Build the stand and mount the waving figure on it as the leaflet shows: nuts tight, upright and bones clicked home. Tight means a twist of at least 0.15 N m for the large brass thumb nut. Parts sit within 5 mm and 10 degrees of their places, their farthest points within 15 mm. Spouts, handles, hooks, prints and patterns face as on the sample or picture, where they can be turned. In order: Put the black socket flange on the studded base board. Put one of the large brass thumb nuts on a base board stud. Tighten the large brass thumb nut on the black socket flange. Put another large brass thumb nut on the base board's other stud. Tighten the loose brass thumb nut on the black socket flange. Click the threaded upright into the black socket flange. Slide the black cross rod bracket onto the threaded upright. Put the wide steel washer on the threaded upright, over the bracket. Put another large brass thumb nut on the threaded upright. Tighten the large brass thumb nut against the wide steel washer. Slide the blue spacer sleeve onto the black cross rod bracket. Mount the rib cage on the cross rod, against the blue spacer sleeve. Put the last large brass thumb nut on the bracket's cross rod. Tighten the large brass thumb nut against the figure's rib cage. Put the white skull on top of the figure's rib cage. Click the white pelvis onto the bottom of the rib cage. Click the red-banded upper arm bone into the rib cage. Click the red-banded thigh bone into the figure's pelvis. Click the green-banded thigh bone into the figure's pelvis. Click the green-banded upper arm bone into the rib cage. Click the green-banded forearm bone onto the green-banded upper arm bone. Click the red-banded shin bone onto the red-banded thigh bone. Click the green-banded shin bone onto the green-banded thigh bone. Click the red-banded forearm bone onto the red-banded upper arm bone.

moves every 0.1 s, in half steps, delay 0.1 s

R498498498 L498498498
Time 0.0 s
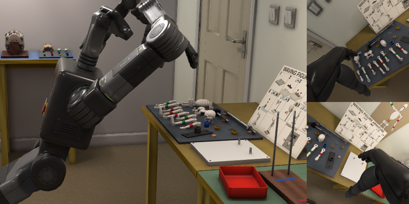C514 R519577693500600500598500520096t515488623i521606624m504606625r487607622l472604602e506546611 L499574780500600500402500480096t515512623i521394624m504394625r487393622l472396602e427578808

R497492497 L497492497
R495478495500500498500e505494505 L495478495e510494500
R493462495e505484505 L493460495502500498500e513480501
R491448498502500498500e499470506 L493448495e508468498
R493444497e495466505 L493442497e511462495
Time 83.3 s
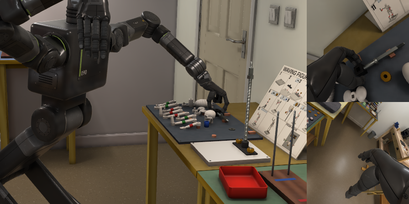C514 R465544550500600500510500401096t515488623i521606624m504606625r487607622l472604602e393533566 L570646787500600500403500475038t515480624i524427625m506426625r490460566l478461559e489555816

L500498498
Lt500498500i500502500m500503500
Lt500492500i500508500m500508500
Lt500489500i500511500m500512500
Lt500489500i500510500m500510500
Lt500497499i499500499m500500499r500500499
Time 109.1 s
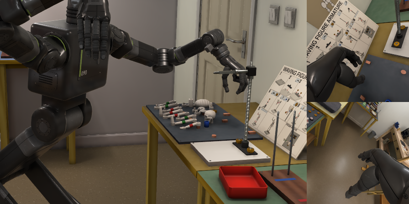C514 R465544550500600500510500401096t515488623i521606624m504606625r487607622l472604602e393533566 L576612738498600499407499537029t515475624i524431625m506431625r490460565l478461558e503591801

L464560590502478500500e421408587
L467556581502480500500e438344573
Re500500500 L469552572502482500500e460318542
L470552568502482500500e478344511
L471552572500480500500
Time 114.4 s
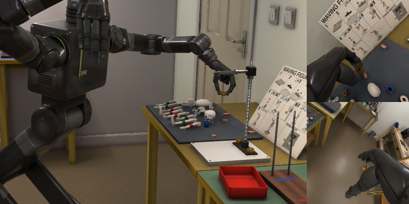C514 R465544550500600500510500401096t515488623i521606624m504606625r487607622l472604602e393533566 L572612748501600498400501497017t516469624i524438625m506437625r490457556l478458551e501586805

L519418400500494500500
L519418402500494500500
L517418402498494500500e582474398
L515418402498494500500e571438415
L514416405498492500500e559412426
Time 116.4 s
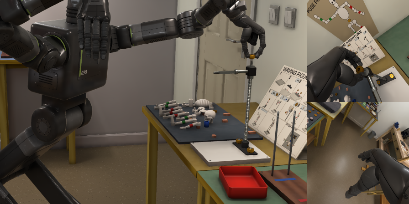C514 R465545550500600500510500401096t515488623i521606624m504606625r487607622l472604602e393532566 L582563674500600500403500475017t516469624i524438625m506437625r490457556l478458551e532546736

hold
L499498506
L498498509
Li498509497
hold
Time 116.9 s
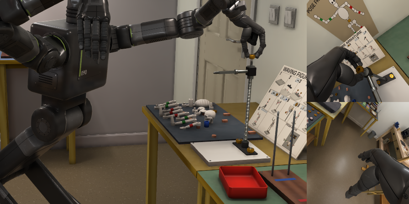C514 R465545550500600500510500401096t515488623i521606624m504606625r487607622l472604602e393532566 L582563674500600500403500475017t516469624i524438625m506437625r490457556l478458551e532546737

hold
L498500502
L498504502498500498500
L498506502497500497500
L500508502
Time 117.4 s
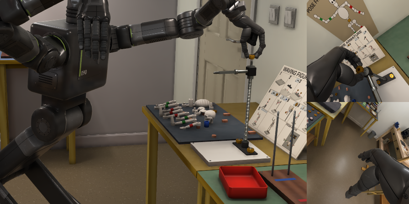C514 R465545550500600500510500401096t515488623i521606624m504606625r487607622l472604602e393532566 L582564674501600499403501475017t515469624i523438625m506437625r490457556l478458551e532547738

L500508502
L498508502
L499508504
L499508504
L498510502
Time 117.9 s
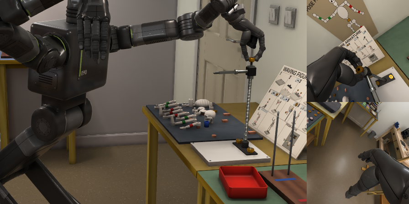C514 R465545550500600500510500401096t515488623i521606624m504606625r487607622l472604602e393532566 L582567674502600498403501475017t515469624i523438625m506437625r490457556l478458551e532548738

L498508502
L497508503
L497508503
L498508502
L498496502
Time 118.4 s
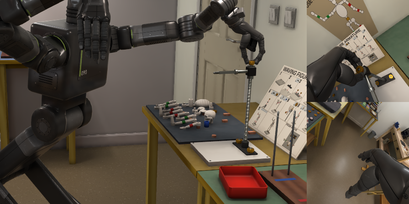C514 R465545550500600500510500401096t515488623i521606624m504606625r487607622l472604602e393532566 L582569674502600498403502475017t515469624i523437625m506437625r490457556l478458551e532550739

hold
hold
hold
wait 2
L497498503500546500500
L497498503502592500500
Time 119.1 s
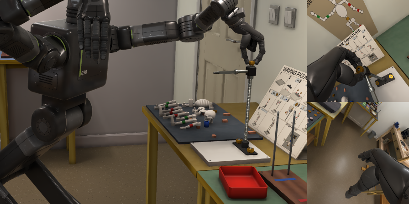C514 R465545550500600500510500401096t515488623i521606624m504606625r487607622l472604602e393532566 L582569674502600499403501477017t515469624i523437625m506437625r490457556l478458551e533550741

L497498503502614498500
L498498502502608498500t501489497i499507497m500506498e497524560
L498496502500570498500t500496499i500502499m500502499
L498496500498530498500t500501500i500499500m500499500
Lt500501500i500499500m500499500
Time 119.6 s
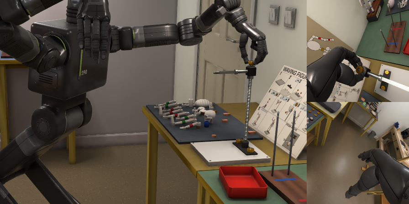C514 R465544550500600500510500401096t515488623i521606624m504606625r487607622l472604602e393532566 L582569674502600499416502554018t515470624i524437625m506436625r490457556l478458551e533555754

Lt500501500i500498500m500498500
L498498502t500502500i500497500m500498500
Lt500503500i500496501m500496500
Li500497500m500497500
Lr500502502l500501502
Lt500501500r500501504
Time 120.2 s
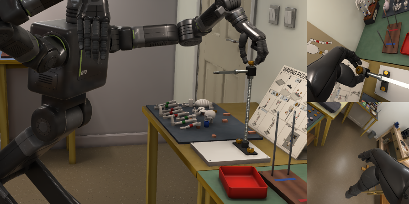C514 R465545550500600500510500401096t515488623i521606624m504606625r487607622l472604602e393532566 L582569674502600498416503555027t515474624i524432625m506431625r490457556l478458551e533555754

L498498502500492500500t500503500i500497500m500498500r500503504l501502505
L498498502500454502500t500509500i500492500m500493500r500501506l501503504
L498498502498412502500t500511500i500490500m500490500r500500504l501501505
L498498500498388500500r500500504l500501504
L500498502500392500500i500496500l500500502e498468418
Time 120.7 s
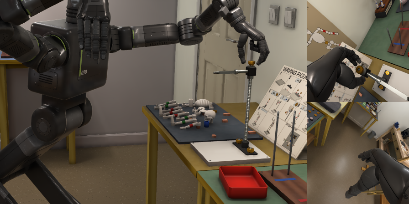C514 R465545550500600500510500401096t515488623i521606624m504606625r487607622l472604602e393532566 L582569674501600498401502517045t514483624i524423625m506423625r490459563l479461557e533552746

L511496504502428502500r500500502l500500501
L523496511503470503500
L529498528r500500501
L529498539
L532498534
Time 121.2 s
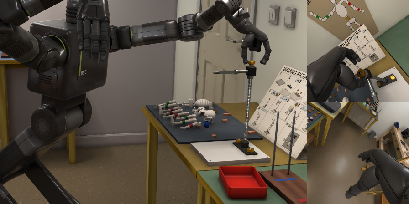C514 R465545550500600500510500401096t515488623i521606624m504606625r487607622l472604602e393532566 L586569677500600500403500475052t515488624i524421625m506421625r490460566l478461559e532549740

L537500519t501496500
L535500492t502495500
L525498474t503495500
L506498464t505497500
L486498462t506500501
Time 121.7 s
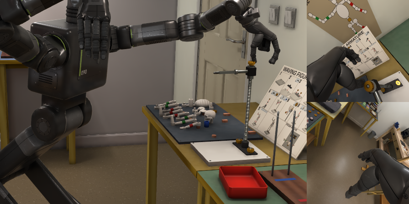C514 R466545550500600500510500401096t515488623i521606624m504606625r487607622l472604602e393532566 L595569678500600500403500475047t512483624i524421625m506421625r490460566l478461559e532548734

L468498476
L460498494t502505501
L463498518t500506500
L475498534t498506500
L497500542t495504500
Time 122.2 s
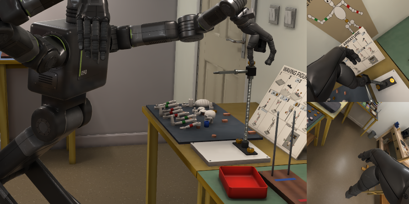C514 R465545550500600500510500401096t515488623i521606624m504606625r487607622l472604602e393532566 L587569674500600500403500475050t521485625i524421625m506421625r490460566l478461559e532550737

L519500539t494501500e500496527
L534500525t494497500
L540498506t497494500
L531500481t501493500
L515498466t503493500
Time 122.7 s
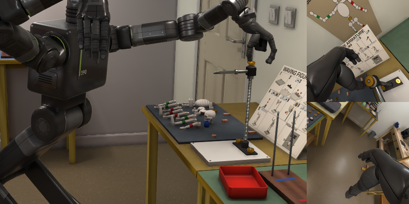C514 R465544550500600500510500401096t515488623i521606624m504606625r487607622l472604602e393532566 L593569680500600500403500475053t510489624i524421625m506421625r490460566l478461559e532548737

L494498462t506496500
L475498469t507501500
L463498488t505505501
L459498507t502509501
L470498531t499509501
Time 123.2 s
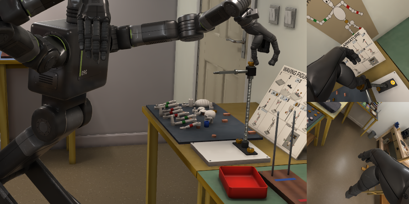C514 R465545549500600500510500401096t515488623i521606624m504606625r487607622l472604602e393532566 L590569673500600500403500475045t519480624i524421625m506421625r490460566l478461559e532549735

L489500541t496507500
L511500543t495503500
L527500531t495498500
L537500510t496495500
L537500490t499493500
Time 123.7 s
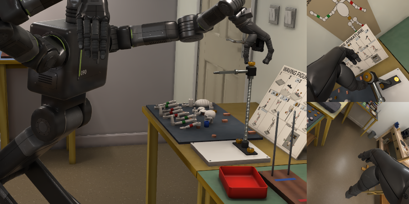C514 R465544550500600500510500401096t515488623i521606624m504606625r487607622l472604602e393532566 L590569680500600500403500475057t513493624i524421625m506421625r490460566l478461559e532550740

L522498471t502492500
L502498463t505494500
L480498465t508498500
L465498479t507503500
L459500501t504508501e503500516
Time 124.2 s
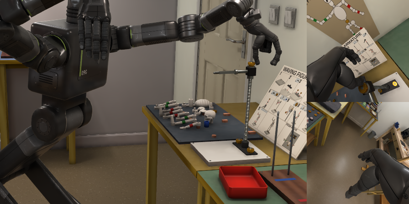C514 R466545550500600500510500401096t515488623i521606624m504606625r487607622l472604602e393532566 L593569674500600500403500475041t515476623i524421625m506421625r490460566l478461559e532549733

L464500520t500510501e504500530
L482498539t498509501
L499498543t495505500
L505500532t494501500
Lt494496500
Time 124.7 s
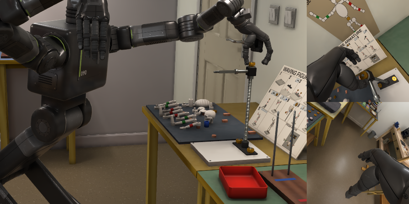C514 R465544550500600500510500401096t515488623i521606624m504606625r487607622l472604602e393532566 L587569679500600500403500475057t518492624i524421625m506421625r490460566l478461559e533550741

Lt496495500
Lt498495500
L498496502
Lt501496500
Lt502497500
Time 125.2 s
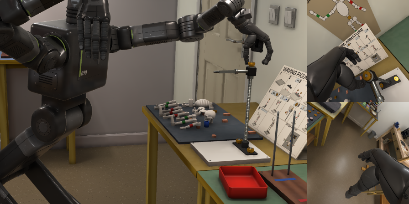C514 R465545550500600500510500401096t515488623i521606624m504606625r487607622l472604602e393533566 L588570679500600500403500475051t512487624i524421625m506421625r490460566l478461559e533550741

L501496504
Lt502498500
Lt503498500
hold
Lt503497500
L508500508t503497500
L524502517t504497500
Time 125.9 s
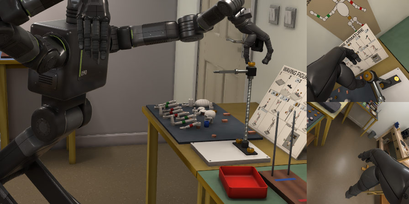C514 R465545550500600500510500401096t515488623i521606624m504606625r487607622l472604602e393533566 L588569680500600500403500475050t513486624i524421625m506421625r490460566l478461559e533550741

L539502510
L543502489
L527498465t501500500
L504496454t499502500
L479496460t498502500
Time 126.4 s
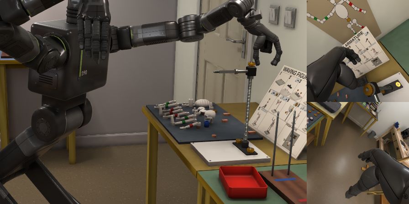C514 R465545550500600500510500401096t515488623i521606624m504606625r487607622l472604602e393533566 L596570676500600500403499475048t517484624i524421625m506421625r490460566l478461559e532549732

L460498474
L452498498
L456498524500500500500e506502536
L468498530e504498536
L484498520
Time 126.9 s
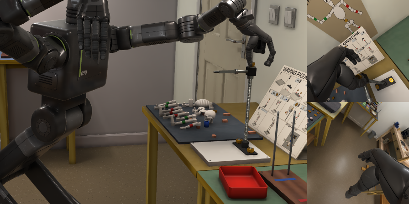C514 R465545550500600500510500401096t515488623i521606624m504606625r487607622l472604602e393532566 L586570674501600500403501475050t516486624i524421625m506421625r490460566l478461559e532549737

hold
hold
hold
hold
L486500501t500497500i500503500m500503500
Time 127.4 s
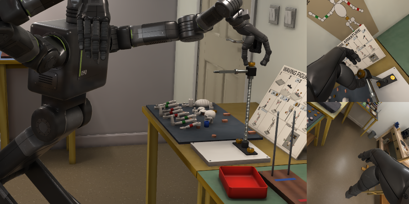C514 R465545550500600500510500401096t515488623i521606624m504606625r487607622l472604602e393532566 L585570675500600500403500475050t515486624i524421625m506421625r490460566l478461559e532549738

L477502499t500495499i500502500
L481500498t501481497i499509499m500509498r500500498l501500499
Lt500497500i500504500m500504500r500500501l501500500
L498498502t500496501i500507500m500507500r500500501
Lt499495502i501510501m500510501r500500501l500500501
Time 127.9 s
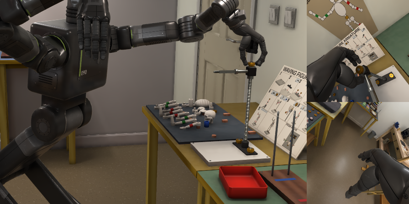C514 R465545550500600500510500401096t515488623i521606624m504606625r487607622l472604602e393532566 L582570674500600500403500475033t515475624i523427625m506428625r490460566l479461559e532550738

Lt500491500i500511500m500511500
Lt501489497i499505499m500506498r500500499l500500499
Lt503474490i498511496m500512495r500500497l500500498
Lt505462482i497518493m499518491l501500497
Lt505462481i498519493m499520491r500500497
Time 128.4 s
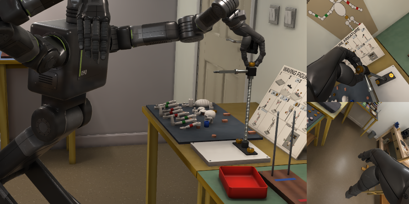C514 R465545550500600500510500401096t515488623i521606624m504606625r487607622l472604602e393532566 L582571674500600500403500475017t515469624i523437625m506436625r490460564l479461558e532550738

Lt505462480i497519492m499520490r500500497l501499497
Lt505462480m499520490r500500497
Lr500500497l500500498
Lr500500497l500500498
hold
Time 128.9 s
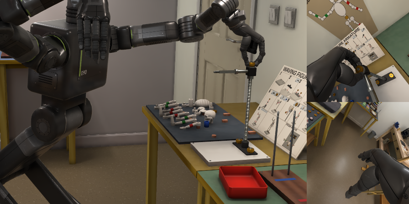C514 R465545550500600500510500401096t515488623i521606624m504606625r487607622l472604602e393532566 L582571674500600500403500475015t515468624i522437625m505437625r490460560l479460554e532550738

L499496504500502500500t505463482i499519493r500499498l500499498
L501496504500514500500
L501496504500528500500t504464482i498518493m500519490r499499498
L501496504498538500500t504465483i496516494m500518491l500499499
L500496502498540500500t503466484i496515494m500517492r500499499
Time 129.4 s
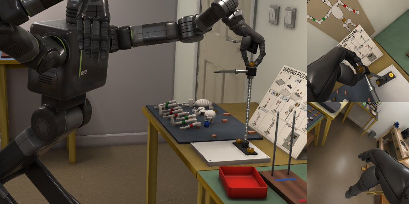C514 R465545550500600500510500401096t515488623i521606624m504606625r487607622l472604602e393532566 L582570674500600501401500488015t516468624i525438625m505438625r490459557l479459552e533551742

L500496502500540500500t502467485m500515493
L500496502500540500500m501514493r500498499
L500496502500540500500t500468485
L500496502500540500500
L500496502498540500500
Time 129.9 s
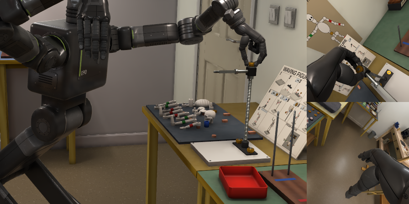C514 R465545550500600500510500401096t515488623i521606624m504606625r487607622l472604602e393532566 L582570674500600501403500523015t518468624i523438625m506439624r490457556l478458551e533554749

L498496500498540500500t499468486i498515495m500513494
L498496500498540498500e498504521
L498496500500538498500
L498496500500530500500t497469486
L500496500500520500500
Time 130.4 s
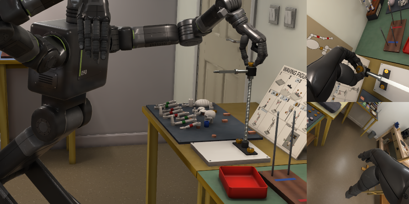C514 R465545550500600500510500401096t515488623i521606624m504606625r487607622l472604602e393532566 L582570675500600500416500554015t518468624i523437625m506439625r490457556l478458551e533555753

L498496500498514500500
L498496500498514500500
L498496500500514500500
L498496498500514500500t495469486
L498496498500514500500
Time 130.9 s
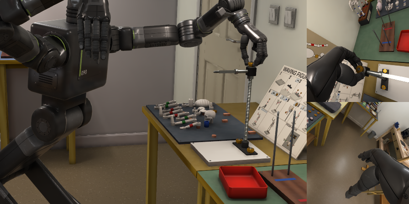C514 R465545550500600500510500401096t515488623i521606624m504606625r487607622l472604602e393532566 L582570675500600500423500564015t518468624i523437625m506439625r490457556l478458551e533556754

L498496500500514500500
L498496500500514500500
L498498500500498500500
Lt494469486
hold
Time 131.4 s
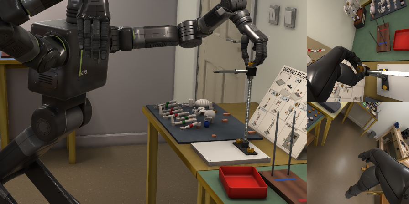C514 R465545550500600500510500401096t515488623i521606624m504606625r487607622l472604602e393532566 L582570675500600500426500568015t518468624i523437625m506439625r490457556l478458551e533557754

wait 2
Lt496478492i499511496m500509496
Lt498493498i500503499m500503499
Lt500501500i500499500m500499500
Li499498500m500498500
Lt499501500i499498500m500498500
Lt499501500i500497500m500498500
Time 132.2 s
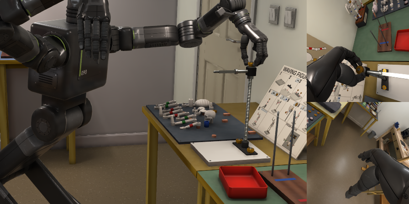C514 R465545550500600500510500401096t515488623i521606624m504606625r487607622l472604602e393532566 L582570674500600500426500567020t518471624i523435625m506437625r490457556l478458551e533557753

Lt498506499i500494500m500494500r500501502l500501501
Lt497507499i501495500m500492500r500502504l500501503
Lt498505500r500503505l500501503
Lt499501500m500498500r500501506l501501506
hold
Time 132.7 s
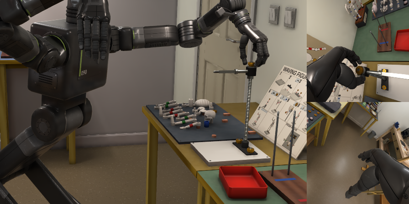C514 R465545550500600500510500401096t515488623i521606624m504606625r487607622l472604602e393532566 L582570674500600501426500568034t516478624i524430625m506429625r490460561l478460555e533557753

Lt499499500r500499503l500500503
Lr500500502l500500502
hold
Lr500501501
Lr500500501l500501501
Lr500500501
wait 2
L498498502500478500500
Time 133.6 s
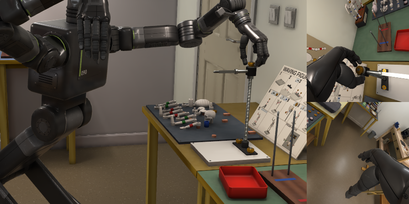C514 R465545550500600500510500401096t515488623i521606624m504606625r487607622l472604602e393532566 L582570674500600501426500568033t515477624i524430625m506429625r490460566l478461560e533557753

L498498502500458500500
L498498500500446498500
L498498500500444500500
L498498500500442500500
L498498502500442500500
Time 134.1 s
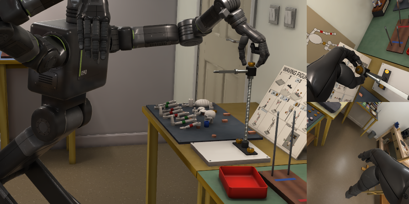C514 R465545550500600500510500401096t515488623i521606624m504606625r487607622l472604602e393532566 L582571674500600500404499529033t515477624i524430625m506429625r490460566l478461560e533554749

L498498502500442498500e499482467
L498496502500442500500
L500496502500444500500
L498498502500452500500
L498498502500470500500
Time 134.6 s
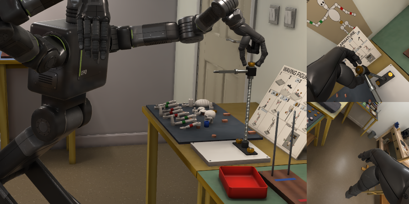C514 R465545550500600500510500401096t515488623i521606624m504606625r487607622l472604602e393532566 L582570674500600500402500479033t515477624i524430625m506429625r490460566l478461560e533551739

hold
hold
hold
Lt500496500i500505500m500505500
L498498502t500490500i500511500m500510500
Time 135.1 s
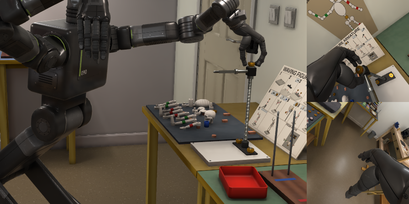C514 R465545550500600500510500401096t515488623i521606624m504606625r487607622l472604602e393532566 L582570674500600500403500475031t515476624i524431625m506431625r490460566l478461560e532550738

Lt500489500i500511500m500511500
Li500505500m500504500
Lt501494498i499504498m500503498l501500499
Lt502478492i498511496m500510495r500500497l501500498
Lt504465483i497518492m499517491l501500497
Lt505463481i496520492m499519490r500500497
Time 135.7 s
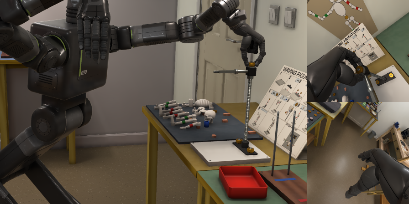C514 R465545550500600500510500401096t515488623i521606624m504606625r487607622l472604602e393532566 L582570674500600500403500475016t515469624i524438625m506437625r490460565l479461559e533550738

Lt504462481i496521492m500521490r500500497l501500497
Lr500500497
Lr500500497l500500498
Lt503464483i495517493m495519491r500500497l500500498
Lt502468485i495515494m494517492l500500498
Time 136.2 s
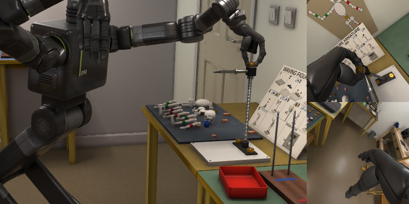C514 R465545550500600500510500401096t515488623i521606624m504606625r487607622l472604602e393532566 L582570674500600500403500475015t517469624i526440625m512437625r491460560l479461555e532550738

Lt502471488i496513495m495516493r500499497l500499498
L499498504500510500500t502477491i498511496m497514494l500499498
L497498507500524500500t502479492i498510496m498513495
L497498505500534500500t501483494i498508497m499511496r499499499l500499499
L499498504500538500500t500480493i498510496m499512495
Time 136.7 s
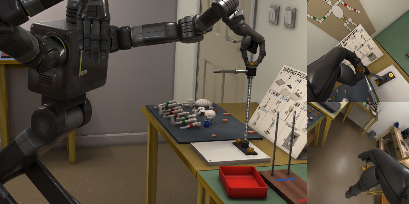C514 R465545550500600500510500401096t515488623i521606624m504606625r487607622l472604602e393532566 L582570674500600500401500485016t517468624i524439625m506437625r491459557l479460552e533551741

L499498504498540500500t500474490i497515495m499515494r499498499l500499499
L498498502498540500500t499468486i497518493m499517492
L498498502500538500500t499465483i497519492m500518491l500499500e500504527
L498498502500538500500t497466483
L498498502498532500500t494467484m500516492
